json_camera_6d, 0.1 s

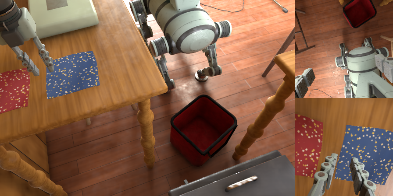R -291 -86 640, 9 56 83, 96 -28 8, 29. L 385 -491 741, 4 57 82, -94 29 -16, 116. Camera 1276, -4 -57 -82
{"right": {"position": [-0.291, -0.086, 0.640], "rotation": [-0.281, -0.781, 0.558, 0.955, -0.284, 0.084], "gripper": 0.029}, "left": {"position": [0.385, -0.491, 0.741], "rotation": [0.331, 0.766, -0.551, -0.943, 0.295, -0.156], "gripper": 0.116}}

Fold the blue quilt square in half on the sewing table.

{"right": {"position": [-0.290, -0.080, 0.652], "rotation": [-0.281, -0.777, 0.564, 0.957, -0.269, 0.106], "gripper": 0.029}, "left": {"position": [0.385, -0.491, 0.741], "rotation": [0.331, 0.766, -0.551, -0.943, 0.295, -0.156], "gripper": 0.116}}
